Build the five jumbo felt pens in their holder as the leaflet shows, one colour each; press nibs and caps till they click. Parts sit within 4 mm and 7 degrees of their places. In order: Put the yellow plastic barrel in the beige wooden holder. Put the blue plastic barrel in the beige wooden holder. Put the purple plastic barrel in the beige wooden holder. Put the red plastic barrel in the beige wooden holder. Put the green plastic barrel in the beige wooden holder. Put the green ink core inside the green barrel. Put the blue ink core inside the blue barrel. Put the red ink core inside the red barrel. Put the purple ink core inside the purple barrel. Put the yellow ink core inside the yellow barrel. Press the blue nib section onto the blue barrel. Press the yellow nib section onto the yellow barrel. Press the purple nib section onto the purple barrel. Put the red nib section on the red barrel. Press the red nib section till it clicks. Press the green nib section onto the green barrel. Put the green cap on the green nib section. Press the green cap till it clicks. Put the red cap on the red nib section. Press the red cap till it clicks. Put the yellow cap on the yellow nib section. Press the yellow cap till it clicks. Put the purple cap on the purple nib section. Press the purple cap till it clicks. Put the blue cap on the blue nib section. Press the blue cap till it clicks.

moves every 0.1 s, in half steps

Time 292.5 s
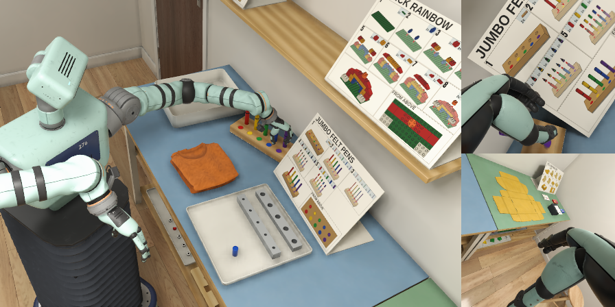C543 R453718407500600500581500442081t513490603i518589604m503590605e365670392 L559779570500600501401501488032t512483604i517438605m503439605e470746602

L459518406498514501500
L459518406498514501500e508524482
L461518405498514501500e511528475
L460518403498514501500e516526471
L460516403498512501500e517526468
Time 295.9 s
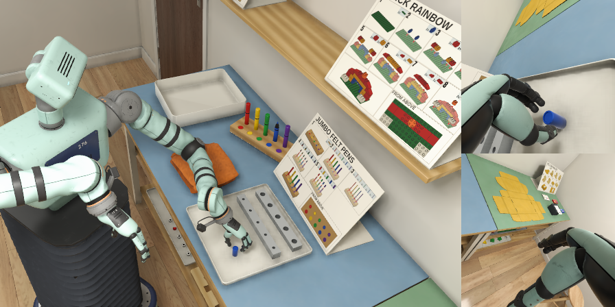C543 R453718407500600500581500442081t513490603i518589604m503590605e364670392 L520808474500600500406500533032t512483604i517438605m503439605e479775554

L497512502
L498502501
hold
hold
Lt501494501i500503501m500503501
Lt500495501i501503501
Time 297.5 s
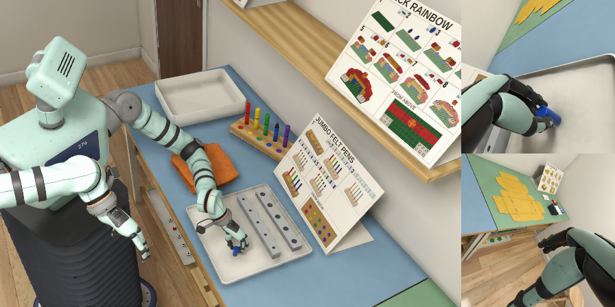C543 R453718407500600500581500442081t513490603i518589604m503590605e364669392 L519810474500600500406500533013t513470605i519443607m503447607e478776554

L498494501
L498480501
L498466501
L498458501
L498460501
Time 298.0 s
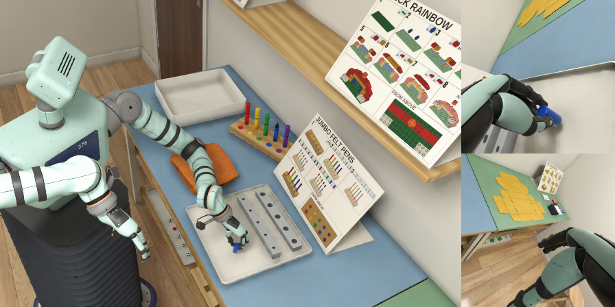C543 R453718407500600500581500442081t513490603i518589604m503590605e364670392 L519805474500600500406500533012t514470605i519443608m503447607e480775554

L498474501
hold
hold
hold
L501492511
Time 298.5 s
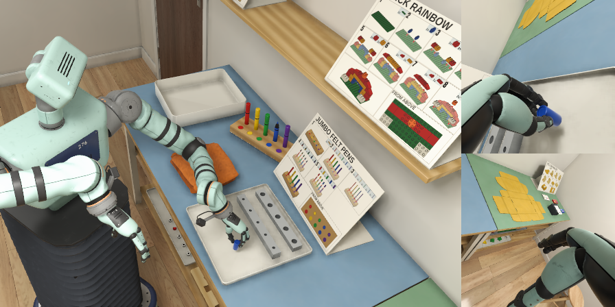C543 R453718407500600500581500442081t513490603i518589604m503590605e364670392 L519801474500600500406500533012t514470605i519443608m503447607e480774553

L505484525500498500500
L513480548499494498500e505488538
L518480570499490498500
L522478586499488498500
L525476591501488497500
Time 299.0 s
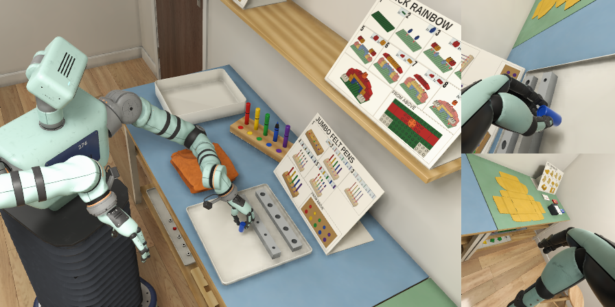C543 R453718407500600500581500442081t513490603i518589604m503590605e364670392 L523797489502600499404502527012t514470605i519443608m503447607e480771566

L525476594501488497500
L525476594501488497500
L526476593500488496500
L527476595500488496500
L525476594501488497500
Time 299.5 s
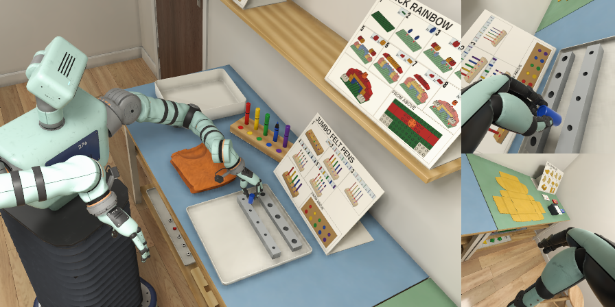C543 R453718407500600500581500442081t513490603i518589604m503590605e364670392 L531791516505600499401505516012t514469605i519443608m503448607e475763587

L525476594499486498500
L525476594501486497500
L525474594501488497500
L526474593500488496500
L525476594500488496500
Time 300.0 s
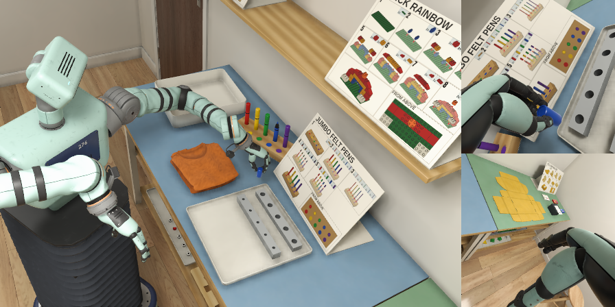C543 R453718407500600500581500442081t513490603i518589604m503590605e365670392 L540784544508600498400508503012t514469605i519443608m503448607e467753602

L525476594501488497500
L525476594501486497500
L525476594500486496500
L524474592502488495500
L524474592503488496500
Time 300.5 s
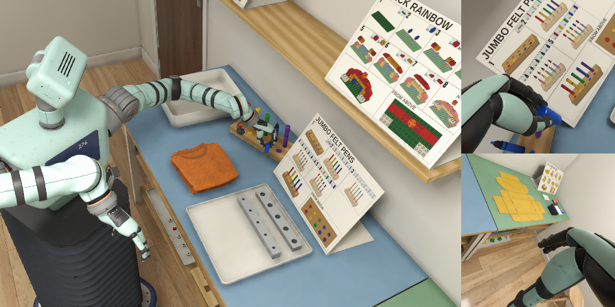C543 R453718407500600500581500442081t513490603i518589604m503590605e365670392 L547779568511599499401511492012t514469605i519443608m503448607e458748610

L525476591501488497500
L526476593500486496500
L525474594500486496500
L524474592501488497500
L523476588503488496500
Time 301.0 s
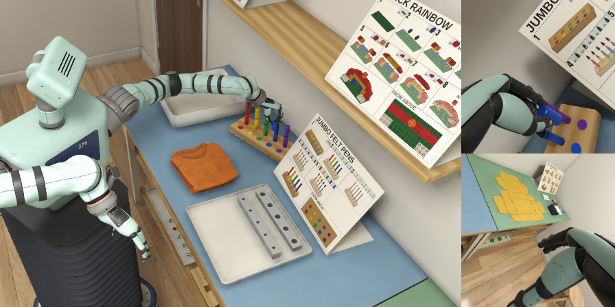C543 R453718407500600500581500442081t513490603i518589604m503590605e365670392 L556772597513599499403513479012t514469605i519443608m503448607e456745612

L519482576502488495500
L515490560500490496500
L510502543501494497500
L506510527502496499500
L502508512
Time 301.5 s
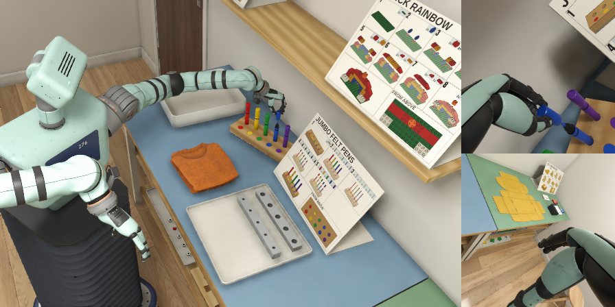C543 R453718407500600500581500442081t513490603i518589604m503590605e365670392 L560772611515599500405515473012t514469605i519443608m503448607e458745612

hold
hold
hold
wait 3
L495496498
hold
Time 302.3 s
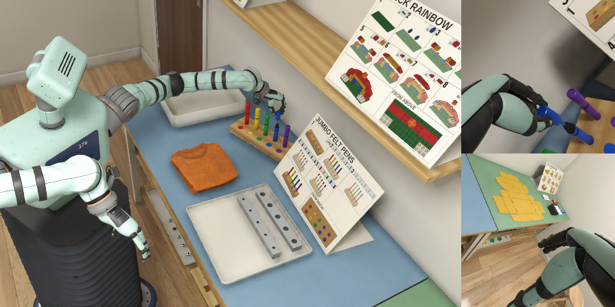C543 R453718407500600500581500442081t513490603i518589604m503590605e365670392 L559773610516599501405515473012t514469605i519443608m503448607e457745612

hold
hold
L500506500
L501516502
L498520501
L497520499
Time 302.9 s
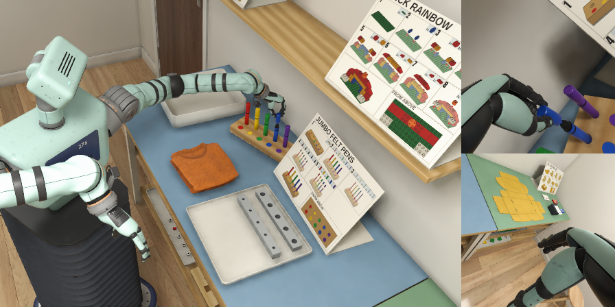C543 R453718407500600500581500442081t513490603i518589604m503590605e365670392 L560776611515599501405515473012t514469605i519443608m503448607e457747611

L497520499
L497518499
L497516499
L497514499
hold
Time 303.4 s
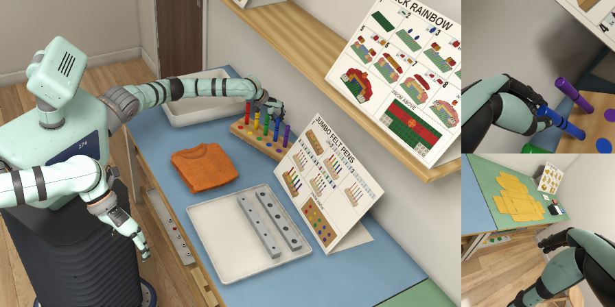C543 R453718407500600500581500442081t513490603i518589604m503590605e365670392 L560782611516599501405515473012t514469605i519443608m503448607e457750610

hold
hold
Lt499500500i500502500m500502499
Lt500501500i500501500m500501500
Li500499500m500499500
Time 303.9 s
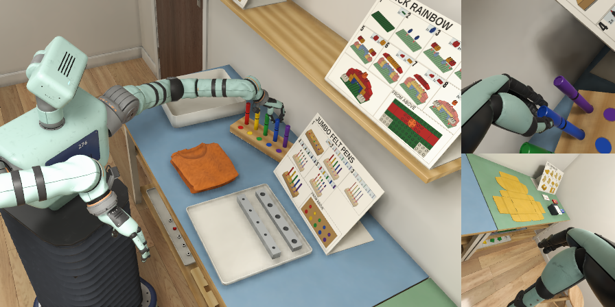C543 R453718407500600500581500442081t513490603i518589604m503590605e365670392 L560783611516599501405515473014t513471605i519443608m502447607e457750610

Lt500501500i500498500m500498500
Lt500501500i500497500m500497500
Lt500502500i500496500m500497500
Lt500507500i499495499m500494499
Li499499498m501496498
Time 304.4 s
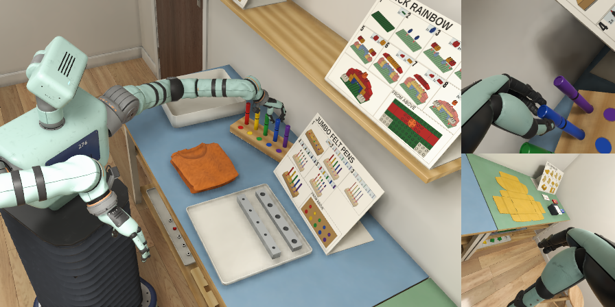C543 R453718407500600500581500442081t513490603i518589604m503590605e365670392 L560783611516599501405515473023t513475605i519438607m502442607e457750610

Li499502498m501498498
Li499503499
Li500503500m500501500
Lt499501500i500502500
hold
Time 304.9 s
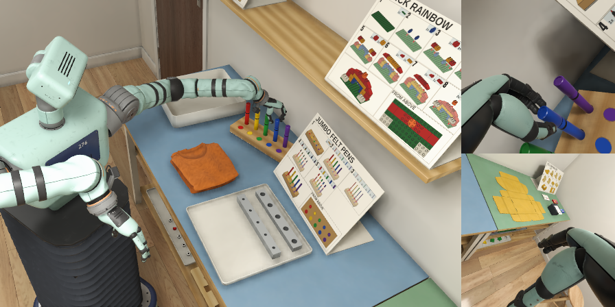C543 R453718407500600500581500442081t513490603i518589604m503590605e365670392 L560783611516599501405515473024t513479605i518442606m503442606e457750610

hold
L498494501499500503500
L500490500499500507500
L504484500500500512500
L507478501500500516500
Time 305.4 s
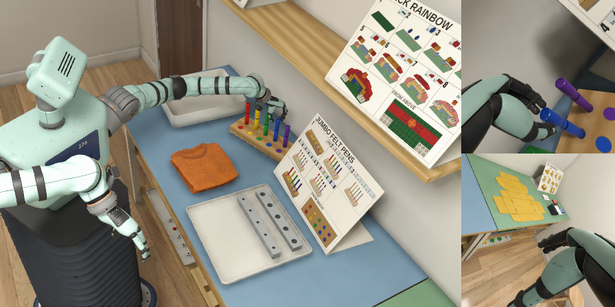C543 R453718407500600500581500442081t513490603i518589604m503590605e365670392 L560781611510599500404510473024t512479605i518442606m503442606e460747609

L507480501500500516500
L504482500500500512500
L500486500499500507500
hold
hold
hold
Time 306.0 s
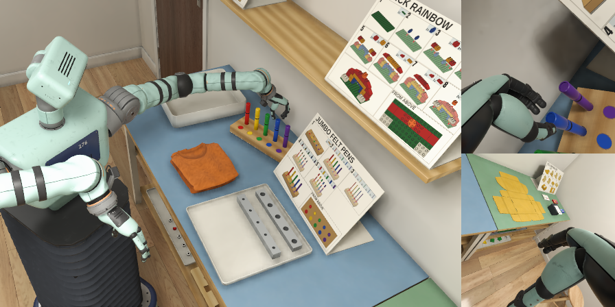C543 R453718407500600500581500442081t513490603i518589604m503590605e364670392 L562778611500600500404500473024t512479605i518442606m503442606e465743607

L497496499
Lt500494500i500507500m500506500
hold
Lt500494500i500507500m500506500
Lt500496499
Lt501491498i499507498m500503499
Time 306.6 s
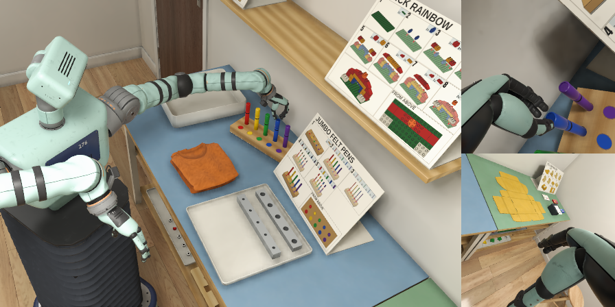C543 R453718407500600500581500442081t513490603i518589604m503590605e365670392 L562778611500600500404500473011t513473605i518450606m503449606e465743607

Lt500497500i500502500m500503500
Lt500495499i500505499m500503499
Lt501489496i500508497m500505498
Lt500501500i500499500m500501500
L497498499m500499501
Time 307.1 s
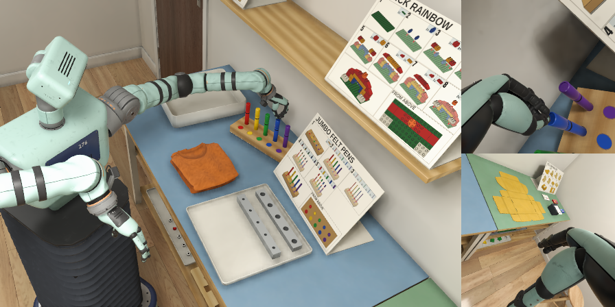C543 R453718407500600500581500442081t513490603i518589604m503590605e365670392 L562778611500600500404500473000t513464603i518456604m503453604e465743607

L497500499
L497504499t500503501
L497508499
L497508499
L496510500
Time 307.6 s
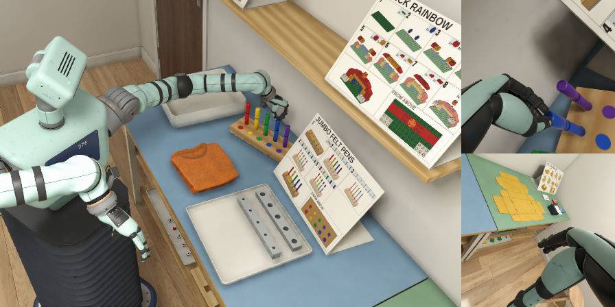C543 R453718407500600500581500442081t513490603i518589604m503590605e364670392 L562780611501600500404501473005t513469604i518452605m503452605e465744607

L496514500501500502500i500499500
L498516501
L499516503
hold
Lt500501501i500499501
hold
L497508504t500508501i500492501m500494500
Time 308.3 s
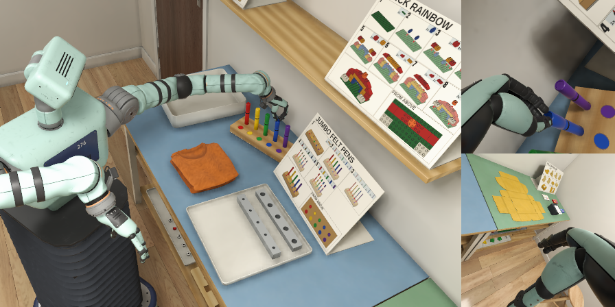C543 R453718407500600500581500442081t513490603i518589604m503590605e365670392 L562780610501600500404501473005t513469604i518452605m503452605e466744607

L497496504t500514501i500486501m500490500
L499488503t500516500i500484500
L498488501t500513500i500494500
L496490500t500504499i500501499
Lt500497500
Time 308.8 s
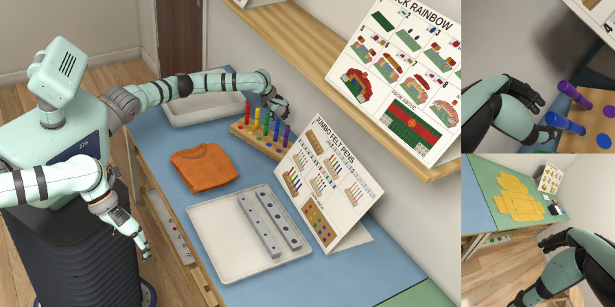C543 R454718407500600500581500442081t513490603i518589604m503590605e365670392 L562779611500600500404500473031t512485605i518439606m503442605e466743607

L495498498
L497506499t500496500i500501500
L500512500
L498514501
L497508499
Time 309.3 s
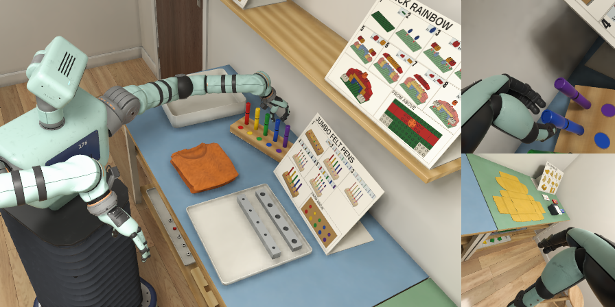C543 R453718407500600500581500442081t513490603i518589604m503590605e365670392 L562782611500600500404500473026t513480605i518442605m503442605e465744607

L496500497
hold
L496496500
hold
Lt500495500i500504500m500506500
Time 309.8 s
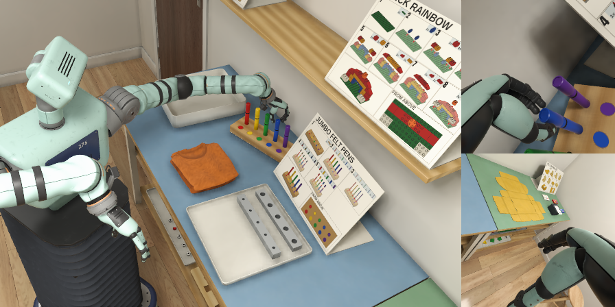C543 R453718407500600500581500442081t513490603i518589604m503590605e364670392 L562783611500600500404500473025t513480605i518442605m503442605e465745607

hold
Lt500495500i500504500m500506500
Lt500496500i500504500m500504500
Lt500496500i500504500
Lt500496499i500502499m500501499
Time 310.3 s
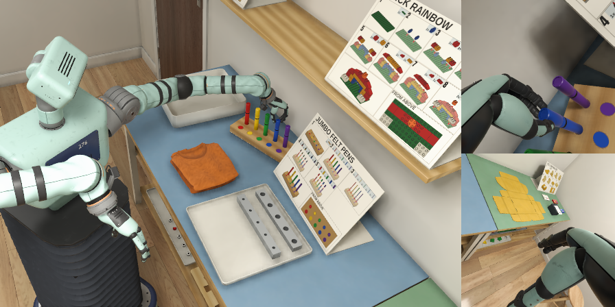C543 R453718407500600500581500442081t513490603i518589604m503590605e364670392 L562783611500600500404500473015t513475605i518446606m503449606e465745607

Lt501492497i500504498m500502498
Lt501490497i500506498
Lt501491497m500502499
Lt501491497i499508498m500503499
hold
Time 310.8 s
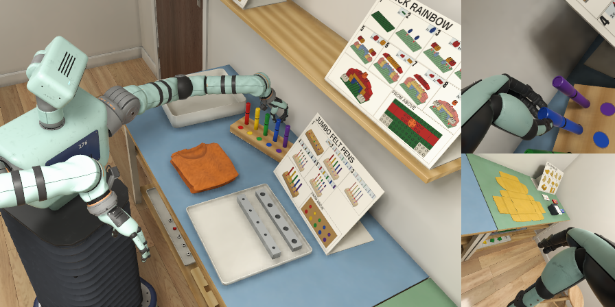C543 R453718407500600500581500442081t513490603i518589604m503590605e364670392 L562783611500600500404500473012t513473604i518446605m503450604e465745607

Lt501491497
L497492499t501490497
L497486499
L497486499
hold
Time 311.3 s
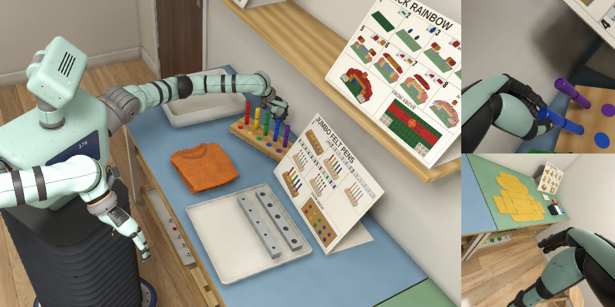C543 R453718407500600500581500442081t513490603i518589604m503590605e364670392 L562781611500600500404500473012t513473604i517446605m503450604e465744607

hold
hold
L497500499t501495499i500504499m500501500
L497506499t501500500i500501500m500501500
L496504500t500501500i500499500m500499500
L496500500t500501500i500498500m500498500
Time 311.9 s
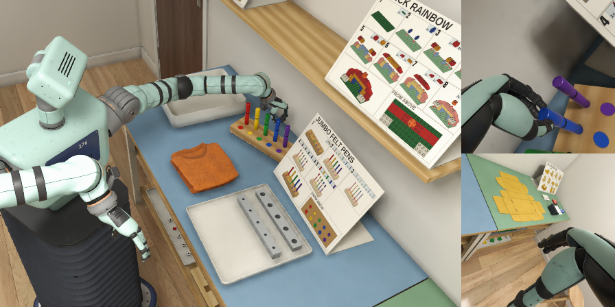C543 R453718407500600500581500442081t513490603i518589604m503590605e365670392 L562783611500600500404500473015t513475604i518445605m503450605e465745607

L497496499t500502500i500497500m500497500
L497492499t500503500i500497500m500497500
L497480499t500509500i500492500m500489500
L496466500t500514500i500487500m500485500
L488446495t500518500i500483500m501483501
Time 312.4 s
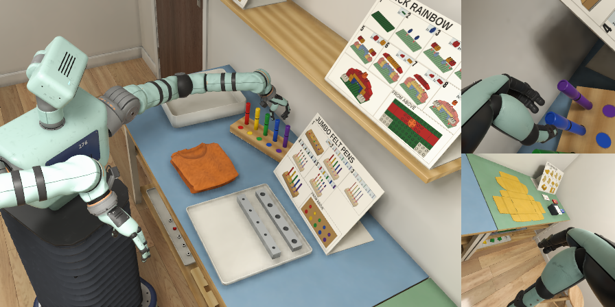C543 R453718407500600500581500442081t513490603i518589604m503590605e365670392 L561778611500600500404500473037t513485604i518434606m503437605e465743607

L476432490t500519500i500482500m501481501
L458428482t500514500i500488500m500485500
L441432476m500491500
L437440473
L443448475
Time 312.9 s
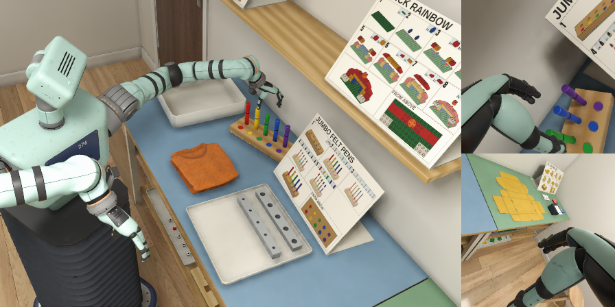C543 R453718407500600500581500442081t513490603i518589604m503590605e364670392 L549761605501600500404501473069t513502604i518420606m503420606e457737614

L455460481
L470474487
L484486493
hold
L496494500
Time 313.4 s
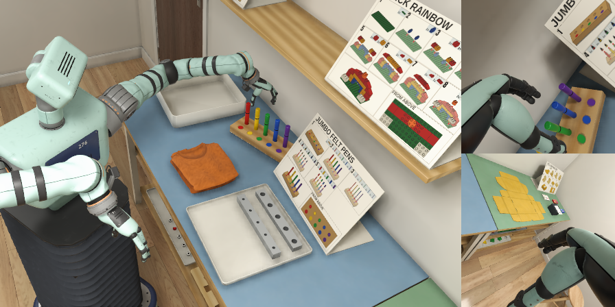C543 R453718407500600500581500442081t513490603i518589604m503590605e365670392 L543756603500600500404500473070t513502604i518420606m503420606e453735616

hold
hold
hold
hold
hold
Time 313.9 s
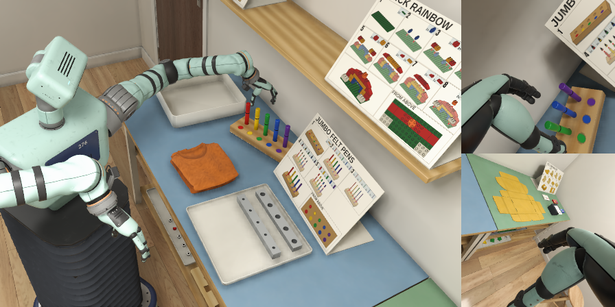C543 R453718407500600500581500442081t513490603i518589604m503590605e365670392 L543756603500600500404500473070t513502604i518420606m503420606e453735616

hold
hold
hold
hold
hold
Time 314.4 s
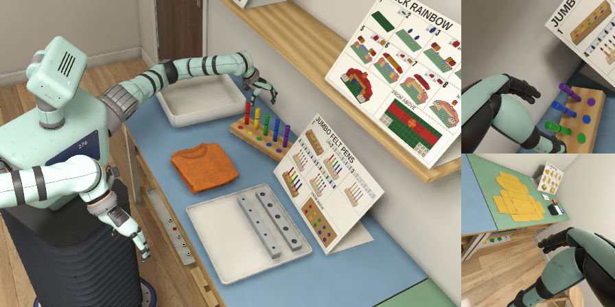C543 R453718407500600500581500442081t513490603i518589604m503590605e365670392 L543756603500600500404500473070t513502604i518420606m503420606e453735617

done
